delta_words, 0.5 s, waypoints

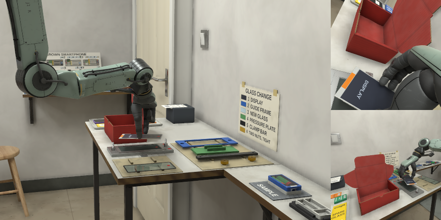R -86 369 1579, 1 100 0, 12 0 99, 48, tips 19 22 149, 31 88 150, 8 91 150, -13 51 68. Camera 1288, 0 18 98, 100 -1 0

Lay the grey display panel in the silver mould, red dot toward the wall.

R left 1 down 20 away 17 ccw 23 close 15t502510498i499495499m500494498r500499501
